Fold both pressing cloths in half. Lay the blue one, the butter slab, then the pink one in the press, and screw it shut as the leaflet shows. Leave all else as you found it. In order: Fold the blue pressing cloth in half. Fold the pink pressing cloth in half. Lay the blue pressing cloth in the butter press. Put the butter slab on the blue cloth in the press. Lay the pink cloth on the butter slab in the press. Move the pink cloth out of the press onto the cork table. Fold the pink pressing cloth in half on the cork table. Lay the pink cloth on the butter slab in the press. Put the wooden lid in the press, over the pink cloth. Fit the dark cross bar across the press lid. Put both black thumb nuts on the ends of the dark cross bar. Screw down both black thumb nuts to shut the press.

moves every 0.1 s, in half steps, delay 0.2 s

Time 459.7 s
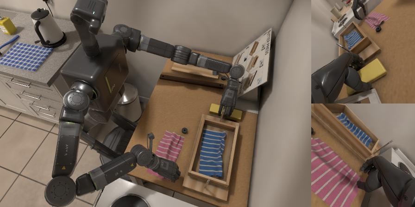C554 R500752332501600500598500481034t515522624i521571625m504571626r487572622l472574609e409686296 L577752417500600500538500592066t515493625i521412626m504412625r487411622l472412609e523702474

Lt500495500i500502500m500502500
L497506503t500503500l499496499
Li500501500m500501500
Lt500501500i500501500m500503500r500502500l500497499
Lt500501500i500504500m500505500r500505500l500501499
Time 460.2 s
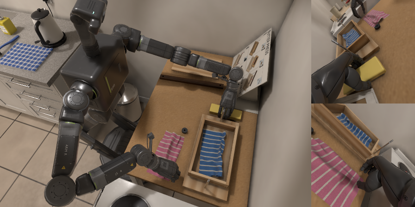C554 R500752332501600500598499481034t515522624i521571625m504571626r487572622l472574609e409686296 L577756417500600499538501593061t515491625i521414626m504414625r487413622l473414610e522703473

hold
L499506504i500504500r500505500
Li500504500m500505501r500505500l499498499
Lt500501500i500504500m500500501r500505500l499497498
Li500505500m500499500r500505500l499492498
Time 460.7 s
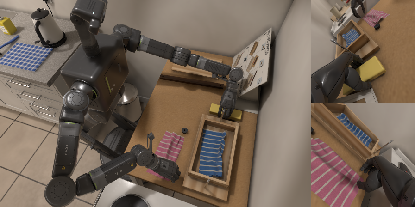C554 R500752332501600500598500481034t515522624i521571625m504571626r487572622l472574609e409686296 L577756417500600499538501593058t515492625i521418626m504420625r487419622l473417611e522703473

Li500505500r500506500
Lt500499500i500501500m500501500r500501500
Lt501493500i500503499m500503500r500501499
Lt501486499i500504499m500504499r500501499
Lt501484499i500507499m500504499r500503499l500501500
